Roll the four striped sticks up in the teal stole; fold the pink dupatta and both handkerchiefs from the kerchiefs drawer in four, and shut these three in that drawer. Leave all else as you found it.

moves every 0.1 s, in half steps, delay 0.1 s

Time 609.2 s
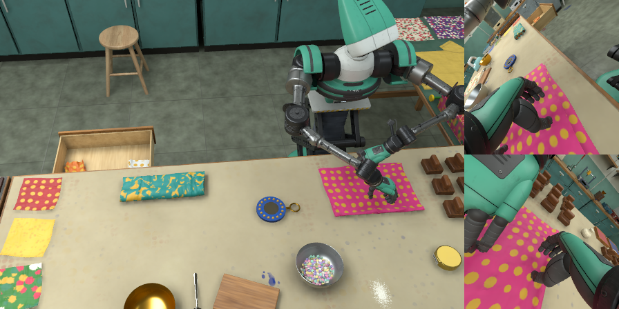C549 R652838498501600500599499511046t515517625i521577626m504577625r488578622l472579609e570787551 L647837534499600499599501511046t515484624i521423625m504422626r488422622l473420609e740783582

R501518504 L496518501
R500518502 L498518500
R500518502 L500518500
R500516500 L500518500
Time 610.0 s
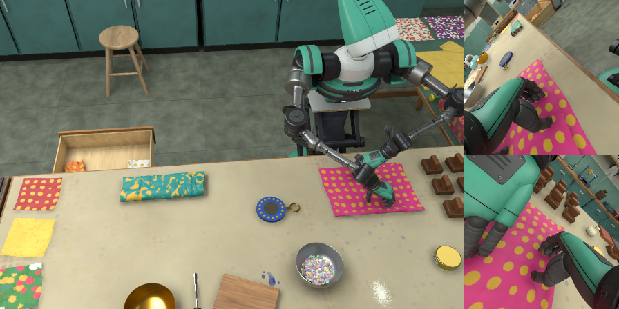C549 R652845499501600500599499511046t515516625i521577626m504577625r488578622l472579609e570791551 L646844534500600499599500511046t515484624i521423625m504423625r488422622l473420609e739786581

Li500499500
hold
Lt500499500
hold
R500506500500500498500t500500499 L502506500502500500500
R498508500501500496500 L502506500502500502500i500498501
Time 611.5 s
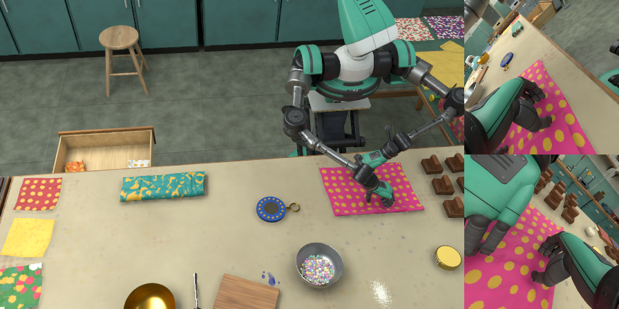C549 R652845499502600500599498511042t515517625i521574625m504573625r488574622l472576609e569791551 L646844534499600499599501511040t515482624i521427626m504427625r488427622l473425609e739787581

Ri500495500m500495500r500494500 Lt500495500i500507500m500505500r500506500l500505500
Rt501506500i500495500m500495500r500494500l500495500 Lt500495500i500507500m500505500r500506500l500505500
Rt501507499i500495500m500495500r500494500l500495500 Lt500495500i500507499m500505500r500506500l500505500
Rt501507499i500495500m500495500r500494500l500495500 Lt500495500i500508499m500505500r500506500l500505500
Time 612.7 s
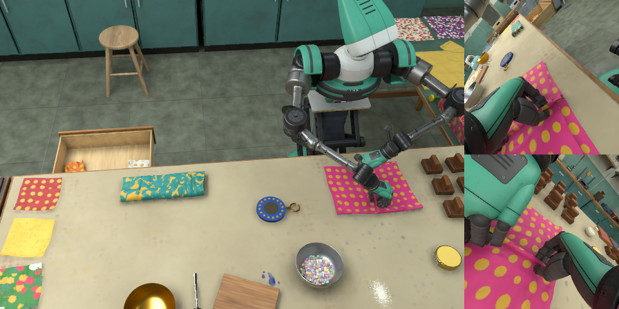C549 R652845499502600500599498511009t515531625i521555626m504554625r488551622l473556610e569791551 L646844534499600499599501511006t514468625i521449626m504446626r488450622l472444609e739787581

Rt500508499i500494498m500495499l500495500 L500508500t501496499m500505500l501505500
Rm500495499 Lt501495499i500500501m500500499l501504500
Rt501508498m500498499 Lt501490497i500503499m500501499
Rt501513496i499495498m500498498 Lt501486496i499506498m500502499
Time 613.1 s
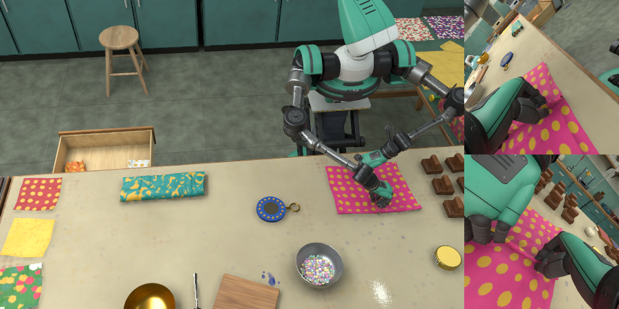C549 R652845499503600500599497511000t515535625i522550625m504550626r488547622l472549610e569791551 L646844534499600499599501511000t515466625i521450625m504451625r488453622l473450609e739787581

Rt501515495i499494498m501497498 Lt502486496
Li499506498
Rt501513496
hold
hold
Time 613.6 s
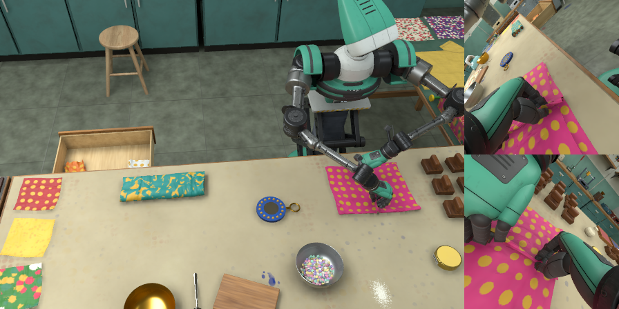C549 R652845499503600500599497511000t515537625i521551626m504550625r488547622l472549610e569791551 L646844534499600499599501511000t514465625i521451625m504450625r488453622l473451609e739787581

hold
R500504498 L500504500
R500498500 L500498500
R500488500e496488499 L500488500502500498500
R500478498 L500478502
R500470500 L500472502500500498500t502486496
R498472502i499492497 L500472502502500498500
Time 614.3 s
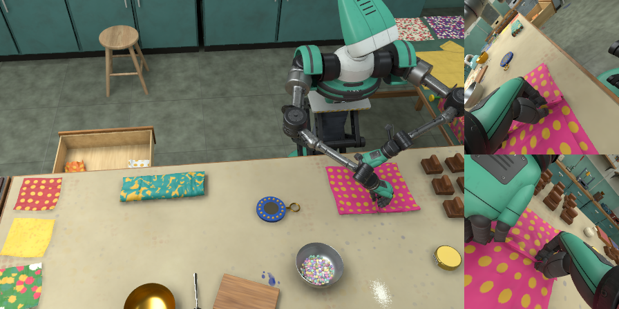C549 R652843498503600501599497511000t516537625i522552626m504550625r488547622l472549610e568789551 L646842534500600500599500511000t514464625i521451625m504450626r488453622l473451609e739785581

R498472500 L500472502501500496500
R500476498 L500474500
R500480500 L500480500
R500486500 L500488500502500498500e497486496
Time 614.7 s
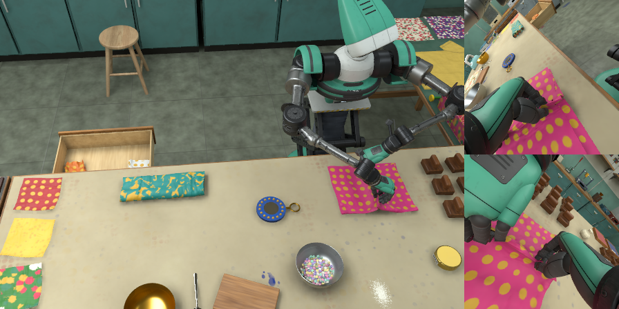C549 R652837499503600500599497511000t516537625i522552626m504550625r488547622l472549610e568787551 L646836534503600500599497511000t514464625i521450625m504450626r488453622l473451609e739783580

L500494500
hold
hold
L500500502
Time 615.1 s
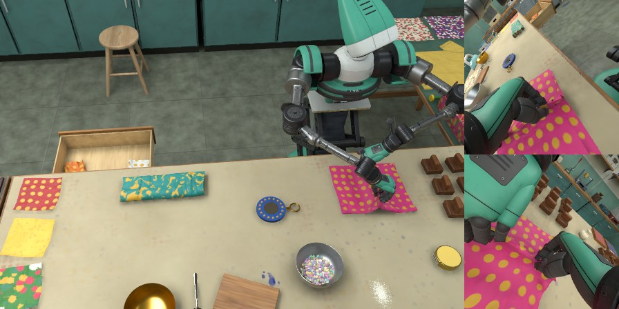C549 R652835498503600501599497511000t516537625i522552626m504550625r488547622l472549610e568787551 L646834534504600501599496511000t514464625i521450625m504450626r488453622l473451609e738781580

R500498502500500498500 L500498502
R500494502 L500492502
R498488500500500498500 L498486500500500498500
R498478500501500496500 L498478500499500496500
R498468502501500494500 L498470502501500494500
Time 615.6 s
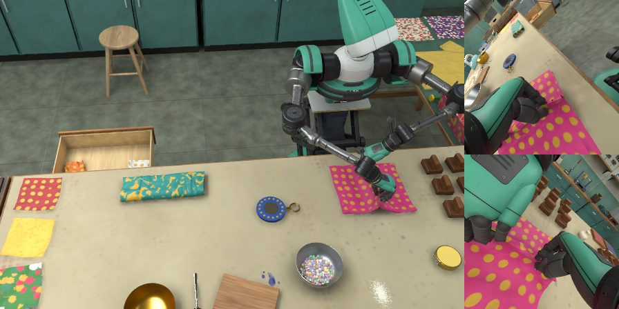C549 R652834499504600500599496511000t516537625i522552626m504550625r488547622l472549610e567786551 L646832534504600501599496511000t514464625i521450625m504450626r488453622l473451609e738780580

R499458504501500492500e488484502 L499460504501500492500
R497452507501500492500 L499452506500500490500
R497450507502500489500 L497448509502500489500
R497450509502500488500 L495448509502500489500
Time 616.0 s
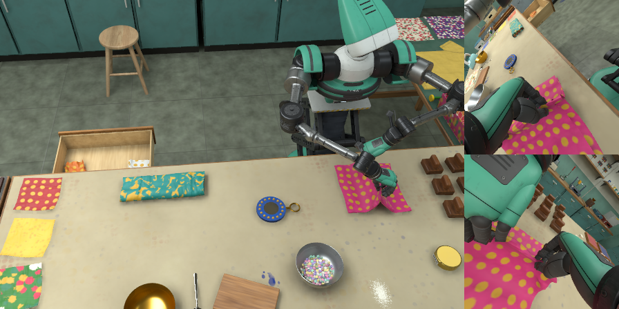C549 R652825499510600501599490511000t516537625i522552626m504550625r488547622l472549610e564784551 L646824534510600501599490511000t514464625i521450625m504450626r488453622l473451609e737775578

R498448512502500488500 L498448511502500488500
R497448517502500489500 L498448514502500488500
R497450521500498490500 L497448521500500488500e489464498
R498450523500500488500e475488506 L498450523500500488500e488460500
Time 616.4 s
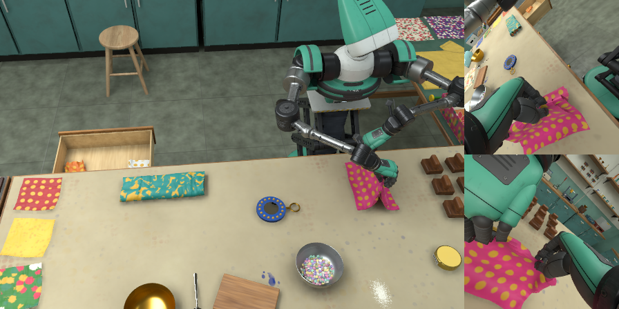C549 R651814502518598502598482510000t516537625i522552626m504550625r488547622l472549610e560782552 L646813537518598502598482511000t514464625i521450625m504450626r488453622l473451609e733769577

R498454529502500488500 L498454529502500488500e488464500
R497456531502500488500 L497456531502500488500e488468500
R498462537504500485500 L498462537502500486500e488470500
R498466541504500485500 L498466539502500486500e486470502
